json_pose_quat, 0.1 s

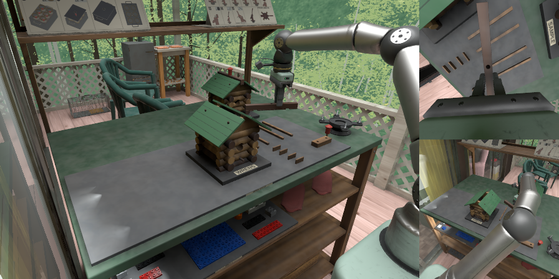R 631 -134 172, 0 -1 -100, 90 -43 0, 17. Camera -55 643 504, 75 -50 -44, -55 -83 0
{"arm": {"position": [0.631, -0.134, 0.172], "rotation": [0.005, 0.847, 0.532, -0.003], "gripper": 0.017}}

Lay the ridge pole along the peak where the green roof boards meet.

{"arm": {"position": [0.624, -0.096, 0.192], "rotation": [0.001, 0.886, 0.464, -0.005], "gripper": 0.010}}
